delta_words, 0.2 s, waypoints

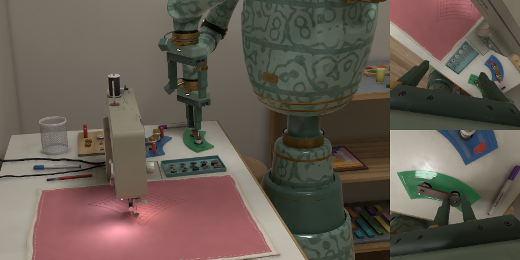R -16 653 1928, 0 100 1, -65 0 76, 25. L -28 444 1605, 0 100 0, -63 0 78, 110. Base. Camera 696, -1 33 94, 100 2 0

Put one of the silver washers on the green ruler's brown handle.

R down 1 tipaway 0 open 11 L right 0 B500500500
